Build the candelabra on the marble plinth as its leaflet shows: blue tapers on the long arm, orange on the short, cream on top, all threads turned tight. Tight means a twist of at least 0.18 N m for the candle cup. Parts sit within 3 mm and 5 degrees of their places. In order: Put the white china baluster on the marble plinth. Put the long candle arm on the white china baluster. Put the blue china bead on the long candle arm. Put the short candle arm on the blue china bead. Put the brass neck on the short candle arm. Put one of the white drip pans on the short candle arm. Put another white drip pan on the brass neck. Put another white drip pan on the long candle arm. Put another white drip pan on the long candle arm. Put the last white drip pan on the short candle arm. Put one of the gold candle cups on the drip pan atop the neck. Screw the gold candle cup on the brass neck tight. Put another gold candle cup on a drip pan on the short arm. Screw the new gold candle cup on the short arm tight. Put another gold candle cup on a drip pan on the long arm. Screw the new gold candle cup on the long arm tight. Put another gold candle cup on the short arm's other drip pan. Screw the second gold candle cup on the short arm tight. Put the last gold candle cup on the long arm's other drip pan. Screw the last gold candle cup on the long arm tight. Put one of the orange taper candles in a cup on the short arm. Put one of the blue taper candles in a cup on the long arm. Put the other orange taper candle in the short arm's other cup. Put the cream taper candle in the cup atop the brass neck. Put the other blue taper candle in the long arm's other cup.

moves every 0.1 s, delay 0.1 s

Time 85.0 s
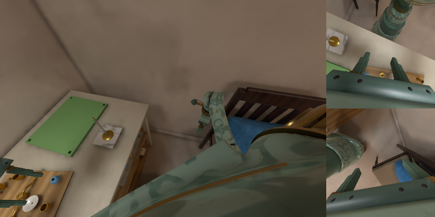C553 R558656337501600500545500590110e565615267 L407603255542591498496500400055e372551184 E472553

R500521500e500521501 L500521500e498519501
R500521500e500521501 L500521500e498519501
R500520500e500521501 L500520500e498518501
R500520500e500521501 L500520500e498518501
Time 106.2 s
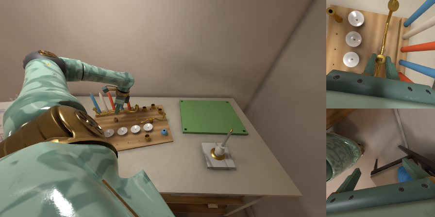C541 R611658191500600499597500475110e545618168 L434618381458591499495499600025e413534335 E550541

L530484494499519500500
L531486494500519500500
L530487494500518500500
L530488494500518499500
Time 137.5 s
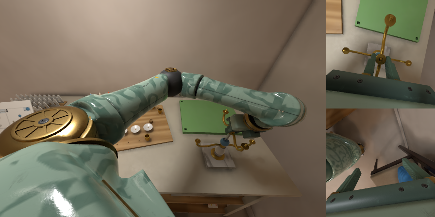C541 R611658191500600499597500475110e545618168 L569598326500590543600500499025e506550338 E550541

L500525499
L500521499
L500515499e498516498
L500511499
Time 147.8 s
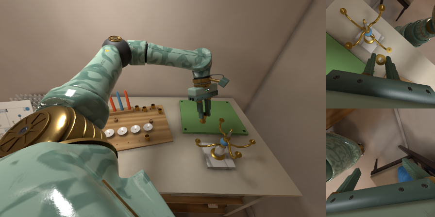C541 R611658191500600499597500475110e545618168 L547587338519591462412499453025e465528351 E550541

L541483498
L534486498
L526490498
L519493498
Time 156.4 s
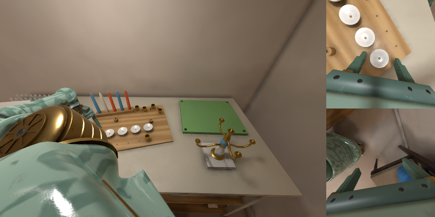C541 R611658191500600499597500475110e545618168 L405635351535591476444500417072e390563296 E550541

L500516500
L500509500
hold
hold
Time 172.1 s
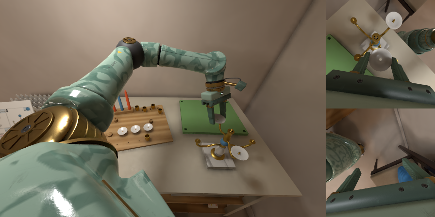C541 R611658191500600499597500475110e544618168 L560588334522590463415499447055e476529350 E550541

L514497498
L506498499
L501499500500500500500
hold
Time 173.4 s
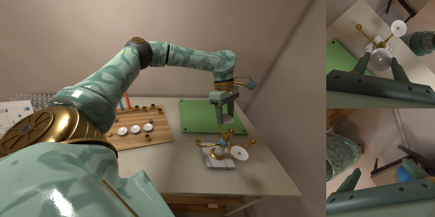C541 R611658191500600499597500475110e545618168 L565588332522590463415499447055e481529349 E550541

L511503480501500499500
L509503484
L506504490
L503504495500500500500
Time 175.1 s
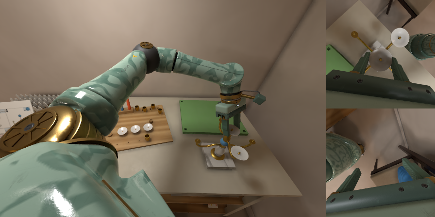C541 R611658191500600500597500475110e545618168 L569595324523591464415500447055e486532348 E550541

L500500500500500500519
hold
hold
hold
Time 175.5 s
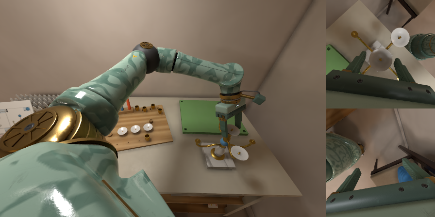C541 R611658191500600499597500475110e545618168 L569595324523591464415500447074e486532348 E550541

L499497499
L498489501
L494482504
L482483509
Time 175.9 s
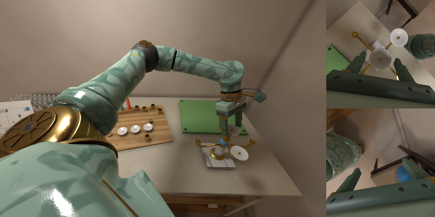C541 R611658191500600499597500475110e545618168 L568591325523591464415500447074e484530348 E550541

L469488514
L459498517500501500500
L453506518500504500500
L451512517499508501500
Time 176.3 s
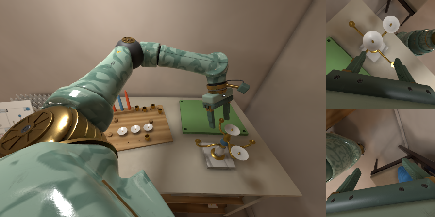C541 R611658191500600500597500475110e545618168 L552589332522591464414501449074e468530351 E550541

L451515516499511501500
L451517516500513501500
L450518515500515501500
L450519515500516500500
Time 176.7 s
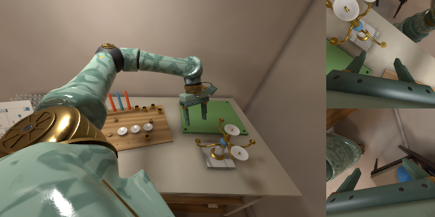C541 R611658191500600500597500475110e545618168 L534595338516591461407501463074e456534352 E550541

L451520515500517500500
L452519515500518501500
L453519515500519501500
L454518515500519501500
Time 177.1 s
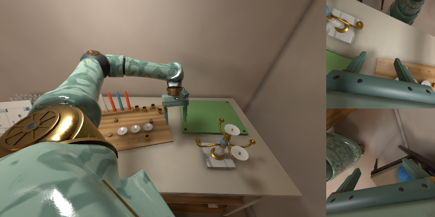C541 R611658191500600500597500475110e545618168 L513604344506591458401501488074e442539350 E550541

L454518514500519501500
L453519514500518501500
L452520516500518501500
L452520516500518501500
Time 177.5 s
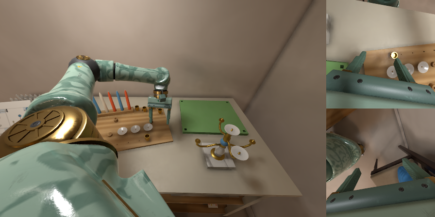C541 R611658191500600500597500475110e545618168 L490613352493591459402500519074e431543346 E550541

L452520516500516500500
L453519516500514500500
L456518515500513501500
L462517513501511501500
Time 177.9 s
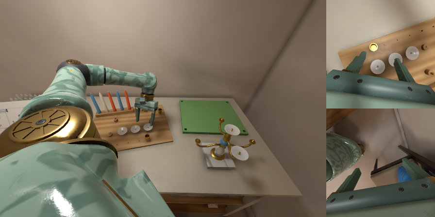C541 R611658191500600500597500475110e545618168 L470621358484591461408501540074e424544343 E550541

L468514510501508500500
L476511508501505500500
L483509506
L491505503
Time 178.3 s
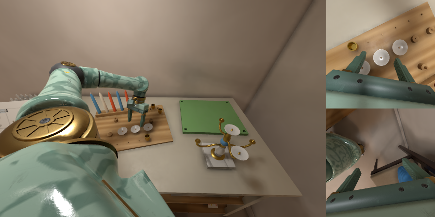C541 R611658191500600500597500475110e545618168 L460626362480591463412500547074e421545341 E550541

hold
hold
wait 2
L500500500
L500504500
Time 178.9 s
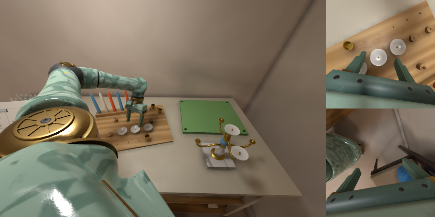C541 R611658191500600499597500475110e545618168 L459627362480591463412500547074e420545340 E550541

L500513499499500500500
L501520499
L501524499
L500523500e511503506
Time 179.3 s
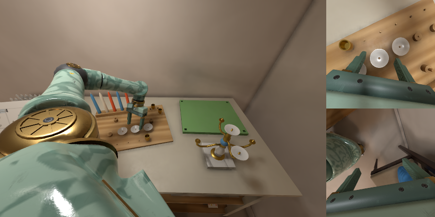C541 R611658191500600499597500475110e545618168 L459634362480590462412500547074e423546342 E550541

L499519500
L500512500
hold
hold
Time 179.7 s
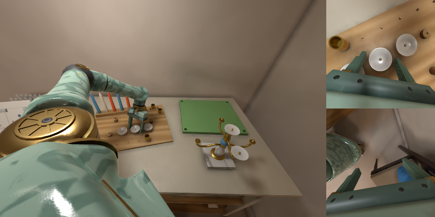C541 R611657191500600499597500475110e545618168 L459641362480590462412500547074e427547344 E550541

hold
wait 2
L501499500
hold
hold
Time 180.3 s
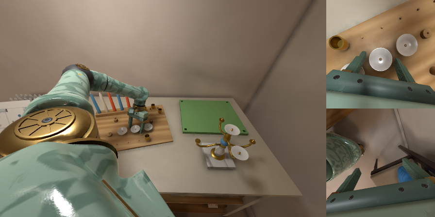C541 R611657191500600499597500475110e545618168 L459641362480591463412500547074e427547344 E550541

L500500500
hold
L500500500500500500477
hold
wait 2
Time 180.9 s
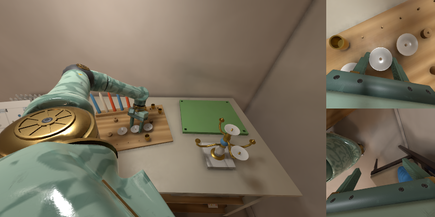C541 R611657191500600499597500475110e545618168 L459641362480591463412500547054e427548344 E550541

L500498499
L502491499500499500500
L506482497500498500500
L517478492500495500500
L528478487500492501500
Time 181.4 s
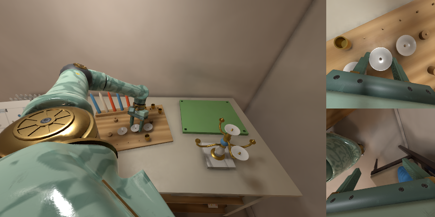C541 R611657191500600499597500475110e545618168 L461636361481591462411500545054e425546343 E550541

L536478485499489501500
L541477483499487500500
L544477482500486500500
L544478482500484500500
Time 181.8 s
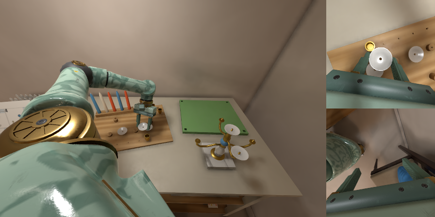C541 R611657191500600499597500475110e545618168 L478626355487591460404499529054e428544345 E550541

L544480483499483500500
L544480484499482499500
L544481484500482499500e516493506
L544482484500483500500e520490507
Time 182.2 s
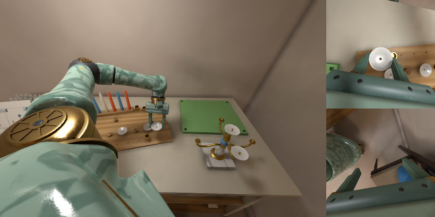C541 R611658191500600499597500475110e545618168 L497617347498590457400499503054e435542348 E550541

L545482484500484500500e522493507
L546483485500484500500e522495506
L545484486500486499500e526494506
L543486486500488499500
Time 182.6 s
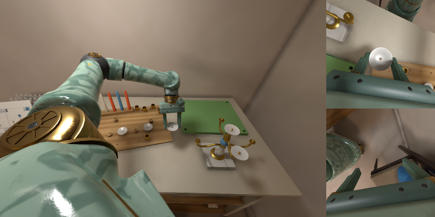C541 R611658191500600499597500475110e545618168 L514611342507591458402499482054e443540350 E550541

L538489487500490500500
L532491490500492500500
L524494492
L517496493
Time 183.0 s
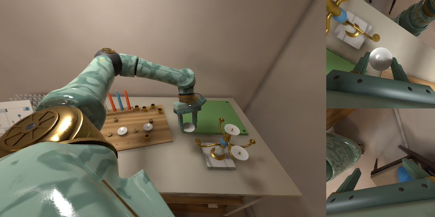C541 R611657191500600499597500475110e545618168 L532605336513591460406499466054e456537352 E550541

L509498496
hold
hold
L499500500
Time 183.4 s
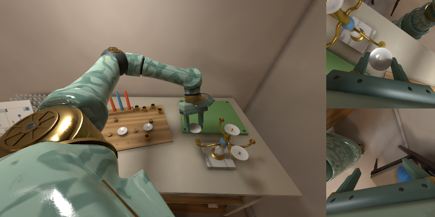C541 R611657191500600499597500475110e545618168 L536605334513590460406499466054e458537352 E550541

hold
hold
hold
L499500500
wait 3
L503500489
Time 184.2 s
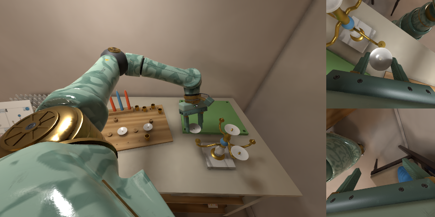C541 R611657191500600499597500475110e545618168 L535605334513590460406499466054e458537352 E550541

L507502479501499499500
L508503478
L507504483
L504505489
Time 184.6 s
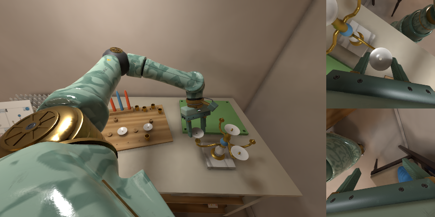C541 R611657191500600500597500475110e545618168 L538606327514591461406500466054e461537352 E550541

L502504494
L500502497
L500501499
hold
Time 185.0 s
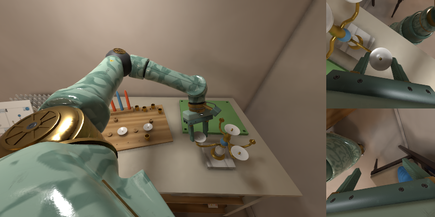C541 R611657191500600499597500475110e545618168 L539608325515591460406500466054e462538352 E550541

hold
L500501500
L499502500
L499505500
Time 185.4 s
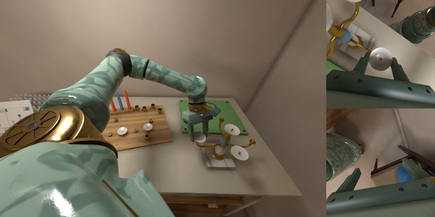C541 R611657191500600499597500475110e545618168 L539608325515591460406500466054e462538352 E550541

L499508500
L500509500
L500508500
hold
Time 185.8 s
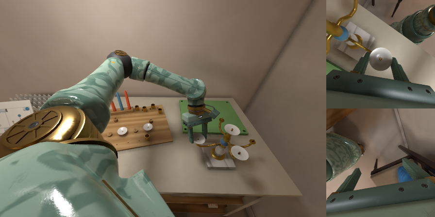C541 R611657191500600499597500475110e545618168 L539612325515591460406500466054e463540352 E550541

hold
hold
L500500500500500500520
hold
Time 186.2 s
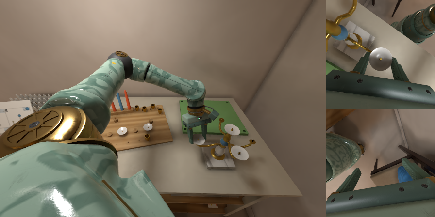C541 R611657191500600499597500475110e545618168 L539612325515591460406500466054e463540352 E550541

hold
hold
L499494500
L497484502
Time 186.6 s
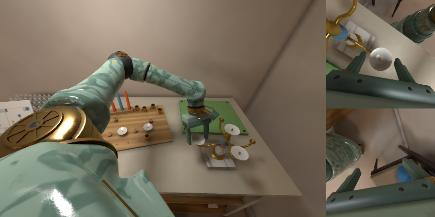C541 R611657191500600499597500475110e545618168 L539612325514591460406500466074e463540352 E550541

L488480507
L474484513
L462492517500502500500
L453501519500506500500
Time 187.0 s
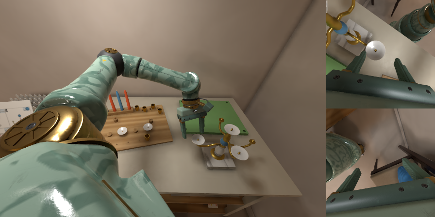C541 R611657191500600500597500475110e545618168 L531605329515591461406501466074e455538352 E550541

L449508518500509500500
L448512517499510500500
L448513517499511501500
L448514517500512501500
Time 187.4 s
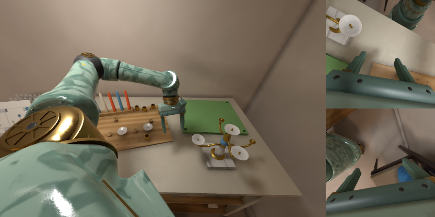C541 R611657191500600500597500475110e545618168 L507609338509590458402501480074e433541347 E550541

L448514516500513501500
L447514516500514501500
L447515516500514501500
L447515516500514501500
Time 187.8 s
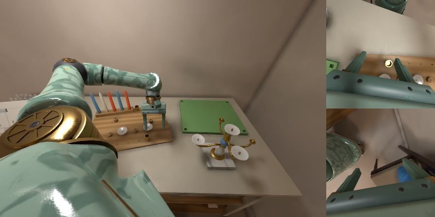C541 R611657191500600500597500475110e545618168 L485616345501591458400501499074e421543341 E550541

L447514515501514501500
L447513516501513500500
L447513515500511500500
L449512515500510501500
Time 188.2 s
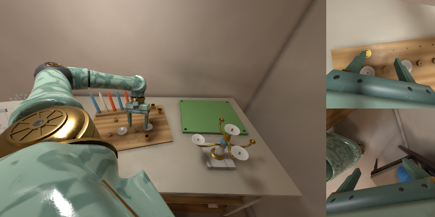C541 R611657191500600500597500475110e545618168 L465621351494591459401501516074e414544336 E550541

L453511514500508501500
Re500499500 L459509512500506501500e489503490
L468508509501504501500
L477506507
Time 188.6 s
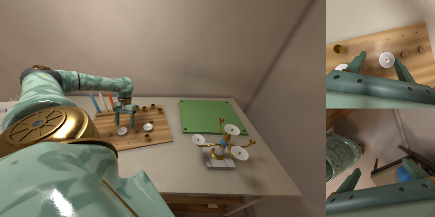C541 R611658191500600499597500475110e545618168 L445626356489591459404501527074e407545330 E550541

L484505504
hold
hold
L500499500500500500500
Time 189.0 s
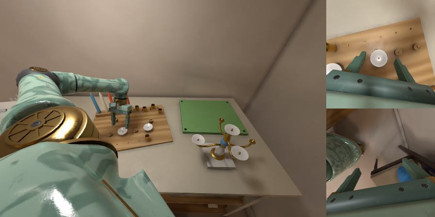C541 R611658191500600499597500475110e545618168 L441627358489591460404500528074e406545329 E550541

hold
hold
L500508500
L501517501
L500523502
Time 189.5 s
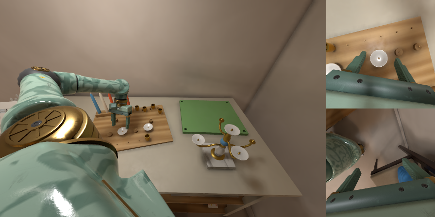C541 R611658191500600499597500475110e545618168 L441631358489591460404500528074e408545331 E550541

L499525501500500501500
L500521500
L500516500
L500508500
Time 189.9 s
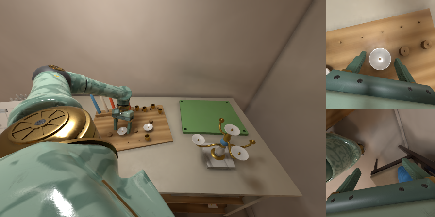C541 R611658191500600499597500475110e545618168 L441640358488590459404499528074e413545335 E550541

hold
hold
L500500500
hold
L500500500500500500477
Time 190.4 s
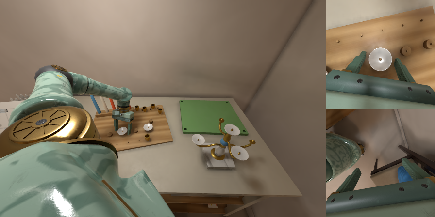C541 R611658191500600499597500475110e545618168 L441641358488591459404500528074e414545336 E550541

hold
hold
hold
L500493499
